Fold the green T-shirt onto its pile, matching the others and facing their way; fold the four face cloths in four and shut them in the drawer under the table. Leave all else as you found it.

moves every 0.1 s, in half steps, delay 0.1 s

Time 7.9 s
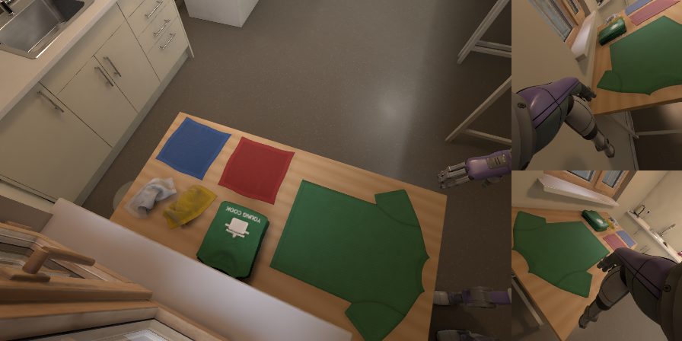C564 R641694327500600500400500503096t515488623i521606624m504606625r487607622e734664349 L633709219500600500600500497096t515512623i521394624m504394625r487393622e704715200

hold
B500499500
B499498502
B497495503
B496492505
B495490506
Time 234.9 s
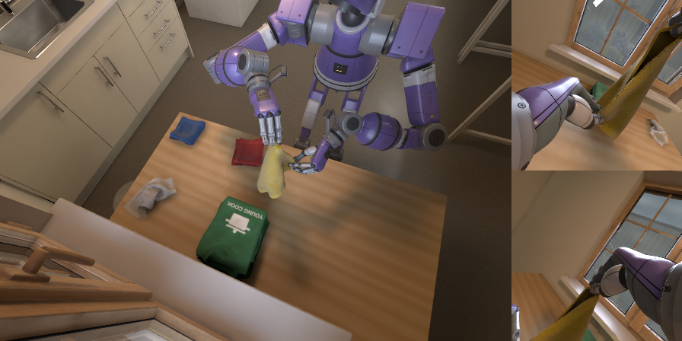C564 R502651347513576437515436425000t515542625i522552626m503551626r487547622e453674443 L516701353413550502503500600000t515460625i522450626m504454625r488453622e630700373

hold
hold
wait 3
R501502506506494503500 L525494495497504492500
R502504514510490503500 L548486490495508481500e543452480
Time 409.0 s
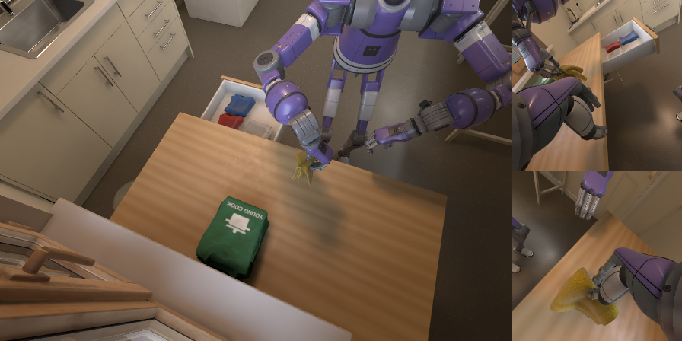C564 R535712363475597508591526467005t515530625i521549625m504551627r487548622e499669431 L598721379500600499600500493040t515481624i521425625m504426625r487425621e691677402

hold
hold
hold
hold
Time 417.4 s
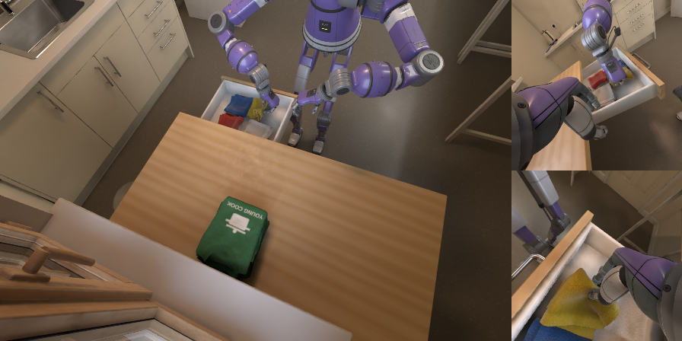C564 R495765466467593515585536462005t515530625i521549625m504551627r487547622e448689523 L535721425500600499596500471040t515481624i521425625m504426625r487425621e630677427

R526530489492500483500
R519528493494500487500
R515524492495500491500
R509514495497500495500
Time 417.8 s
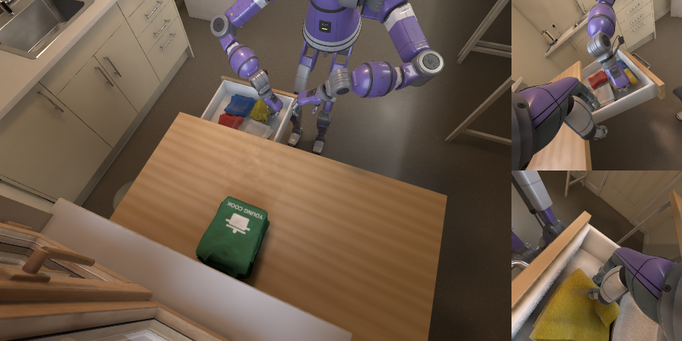C564 R500771464477597511588525460005t515531625i521550626m504551627r487547622e450693523 L535721425500600500596500471040t515481624i521425625m504426625r487425621e630677427

R502504498498500498500
hold
hold
Rt506546476i496473485m501483490r500500499
Rt503532487i498487494m500494495r500508501
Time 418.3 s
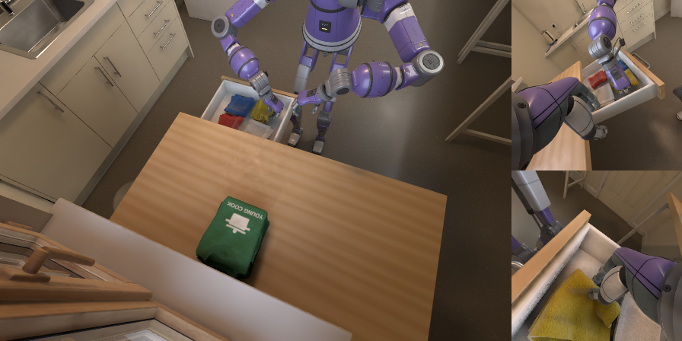C564 R501771464478597510588524460005t515531625i521550626m504551627r487548622e450693523 L535721425500600500596500471040t515481624i521425625m504426625r487425621e630677427

Rt501506498i500509500m499514500r500519501
Rt500489500i500520500m500519498r500520500
Rt501486500i501521499m501516498r501518499
Rt500485500i500518498m501512498
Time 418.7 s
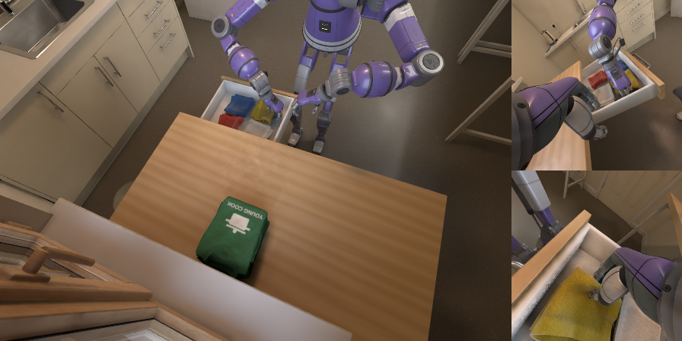C564 R501771464478597510588524460029t515524624i521568626m504569625r487569622e450693524 L535721425500600500596500471040t515481624i521425625m504426625r487425621e630677427

Rt500495500i500506499m500505500
hold
Rt500502500i500497500
Ri500498501m500499500
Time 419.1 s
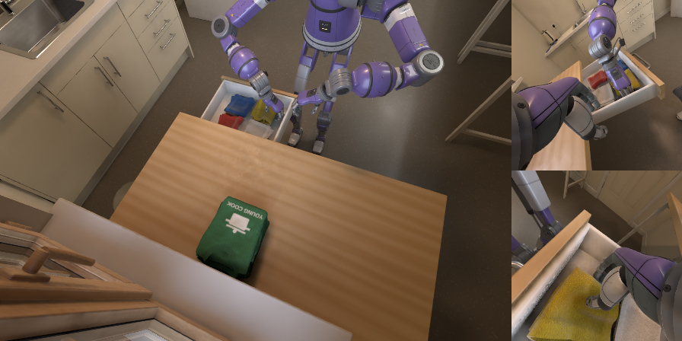C564 R501771464478597510588524460040t515520624i521574625m504574625r488574622e450693524 L535721425500600500596500471040t515481624i521425625m504426625r487425621e630677427

R502500500
R504500499
R504498499
R505494497498500498500
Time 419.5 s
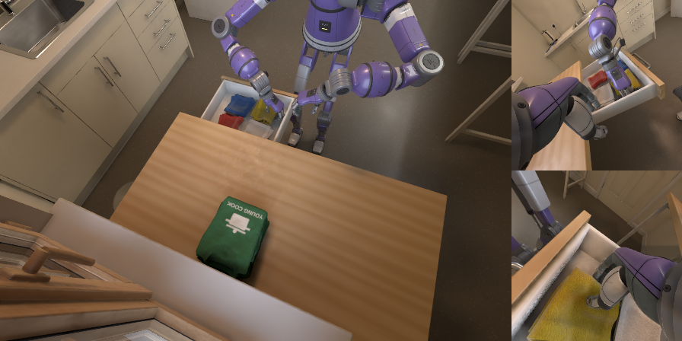C564 R501771464478597510588524460038t515520624i521573626m504573625r488574622e450694523 L535721425500600500596500471040t515481624i521425625m504426625r487425621e630677427

R505490497499500496500
R506484499499500496500
R506478499499500496500
R506470497499500496500
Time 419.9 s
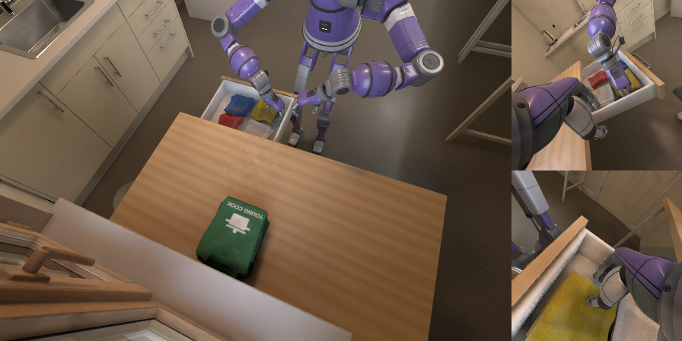C564 R502768463480598509589522460038t515520624i521573626m504573625r488574622e450693524 L535721425500600500596500471040t515481624i521425625m504426625r487425621e630677427

R505460497499500496500
R498446500497502495500
R489436505497504495500e477464517
R474436511499510496500e474456527
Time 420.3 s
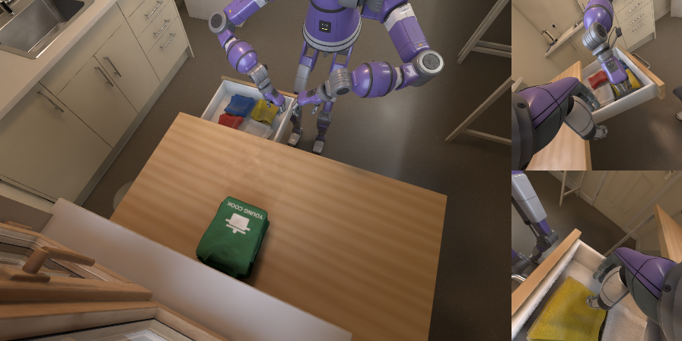C564 R502757463484598507589517458038t515520624i521573626m504573625r488574622e446688526 L535721425500600500596500471040t515481624i521425625m504426625r487425621e630677427

R464438513501512496500
R461438517500514498500
R461440517498514498500
R460440515499514496500
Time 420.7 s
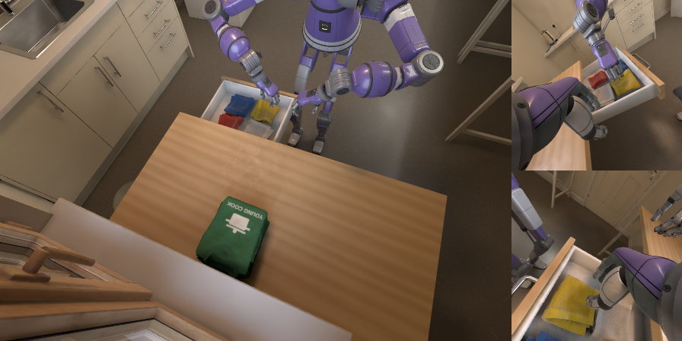C564 R494743467487599507585515449038t515520624i521573626m504573625r488574622e442678535 L535721425500600500596500471040t515481624i521425625m504426625r487425621e630677427

R464446513498512498500
R481470509500506498500
hold
hold
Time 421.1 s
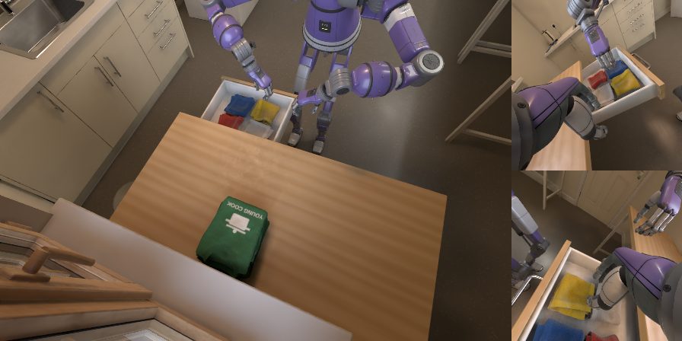C564 R489736468489599508582513445038t515520624i521573626m504573625r488574622e440673540 L535721425500600500596500471040t515481624i521425625m504426625r487425621e630677427

hold
hold
hold
Re506514501
Re509528507
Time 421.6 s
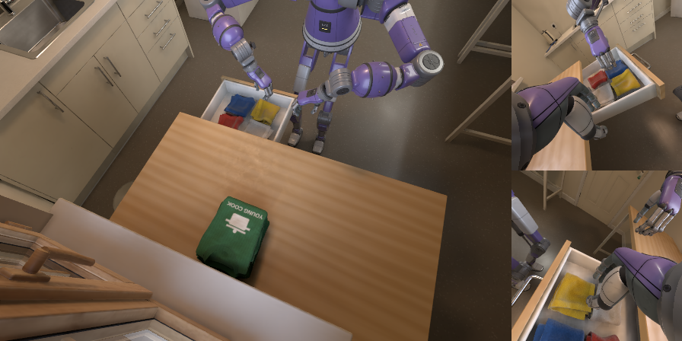C564 R490736468489599508582513445038t515520624i521573626m504573625r488574622e441674541 L535721425500600499596500471040t515481624i521425625m504426625r487425621e630677427

Re513536510
Re515538510
Re515538510
Re519544507
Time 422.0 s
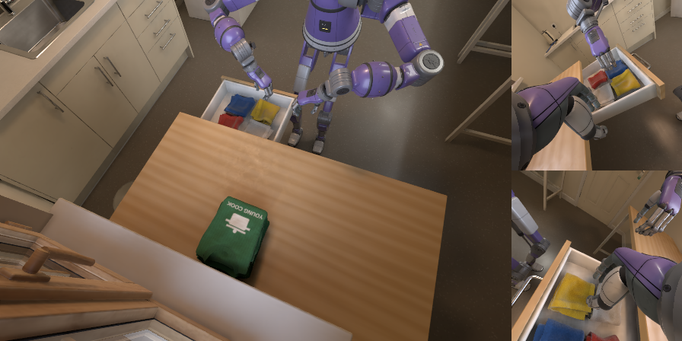C564 R490736468489599508582513445038t515520624i521573626m504573625r488574622e444682543 L535721425500600500596500471040t515481624i521425625m504426625r487425621e630677427

R500500498e521548507
Re525548506
Re530552504
Re534556503
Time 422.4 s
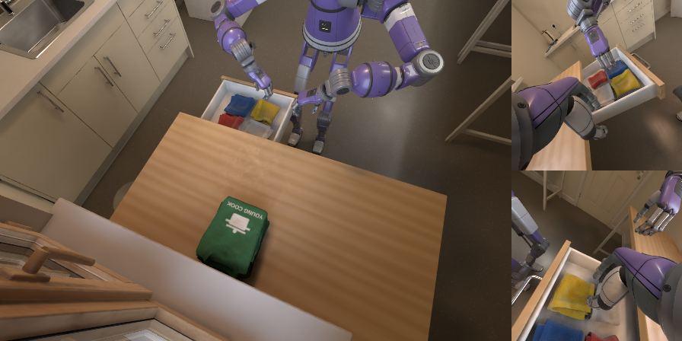C564 R490736468489599508582513445038t515520624i521573626m504573625r488574622e449693544 L535721425500600499596500471040t515481624i521425625m504426625r487425621e630676427

R500500502i500498500m500499500r500498500e538558503
R495500520494510497500t500504500i500495500m500495500r500495500e527530538
R492502545487522490500e510486590
R488500561486526486500t500504500e504456616
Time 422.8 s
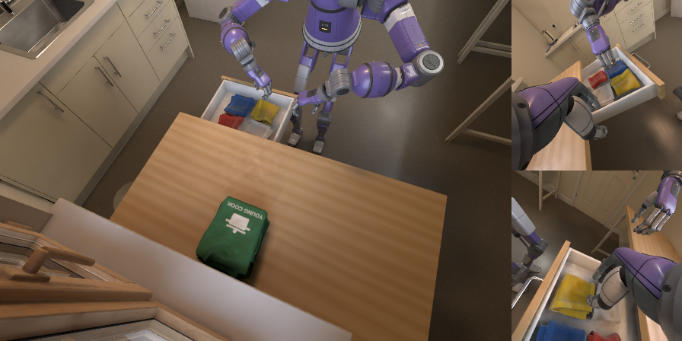C564 R489736472493600504578508438031t515523624i521569626m504569625r488570622e455698554 L535721425500600500596500471040t515481624i521425625m504426625r487425621e630677427

R490498561486526486500t500504499i500496499
R490500555486524486500t499500500i500500499
R490502555486524486500t500500501i500501500
R490502559484526486500t500499501
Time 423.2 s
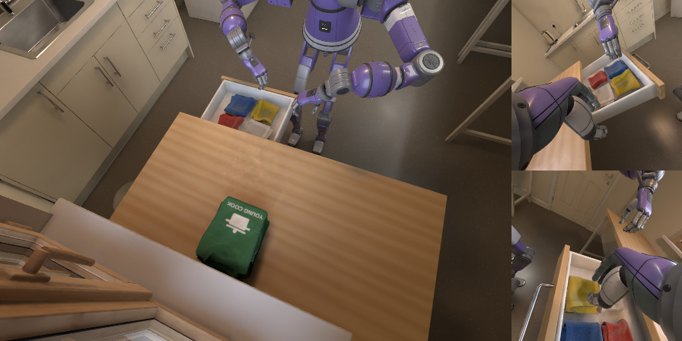C564 R487736484504600493565492424028t515525624i521568625m504568625r488569622e461689578 L535721425500600500596500471040t515481624i521425625m504426625r487425621e630677427

R489502563484528486500
R489506565484528484500
R496514558484526484500
R501520549482524485500
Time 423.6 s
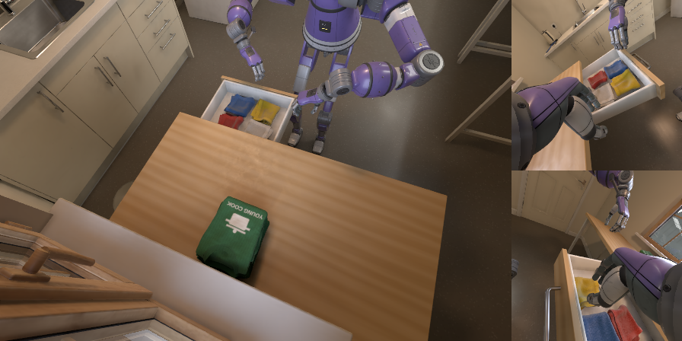C564 R485737497513597478546474415028t515525625i521569625m504568625r488569622e484690597 L535721425500600500596500471040t515481624i521425625m504426625r487425621e630677427

R506522545480522487500
R506524545480522487500
R506524545480524485500
R506524545482522485500
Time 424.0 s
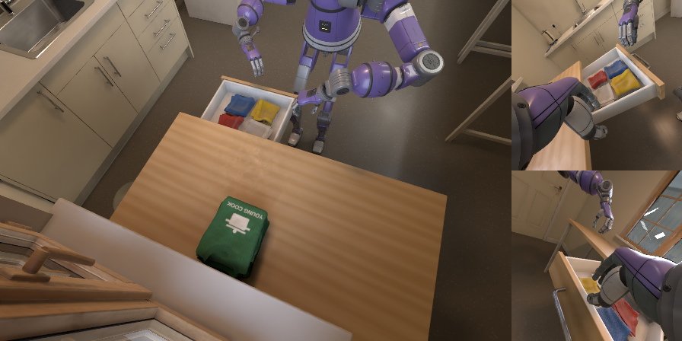C564 R486742506518590461527457414028t515525625i521569625m504568625r488569622e508692604 L535721425500600500596500471040t515481624i521425625m504426625r487425621e630677427

R508524546480522485500
R508524546480524485500e577500497
R508524546480524485500e559494498
R506526541480522487500e547496496
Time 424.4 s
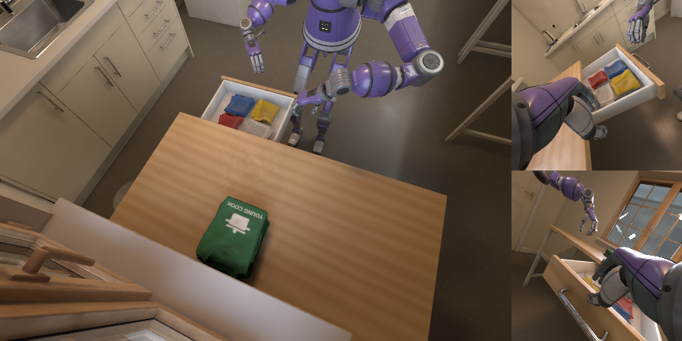C564 R488746516519581444506442419028t515525625i521569625m504568625r488569622e525692604 L535721425500600500596500471040t515481624i521425625m504426625r487425621e630677427

R505534525483524494500e540506489
R505542509484526500500e539516481
R506548503486526500500e538522477
R506546503486526500500e534524474
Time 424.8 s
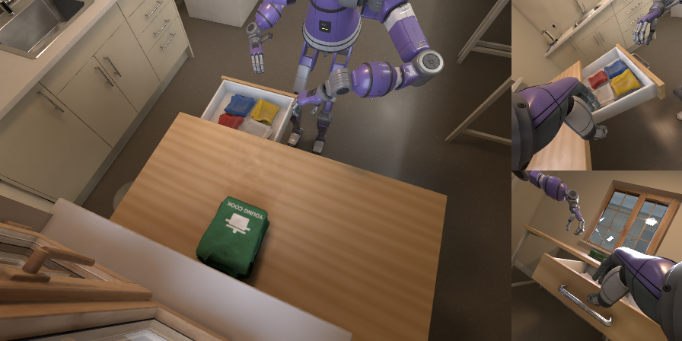C564 R489753519510573432492433427028t515525625i521569625m504568625r488569622e532693601 L535721425500600499596500471040t515481624i521425625m504426625r487425621e630677427

R505546505486526500500e530526472
R505546497486528500500e524528471
R499544476490528503500e516530470
R495538465494524503500e508530471
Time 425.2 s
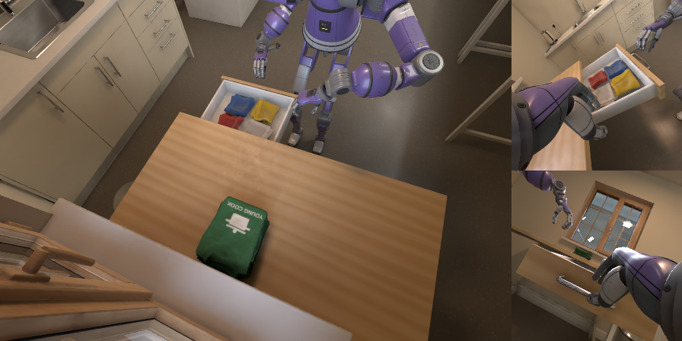C564 R489764517493564424476425439028t515525625i521569625m504568625r488569622e539701594 L535721425500600500596500471040t515481624i521425625m504426625r487425621e630677427

R495520477496512501500e502518482
Re501506496
R500500500
hold
